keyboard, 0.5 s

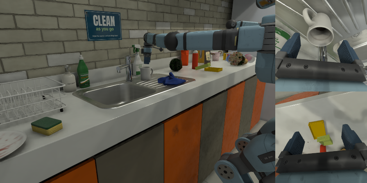R 745 91 1497, 0 100 0, -74 0 -67, 94. L 66 163 1357, -8 100 1, -14 0 -99, 94. Camera 1228, -1 28 96, 100 4 0

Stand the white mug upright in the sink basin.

L> f1 w5
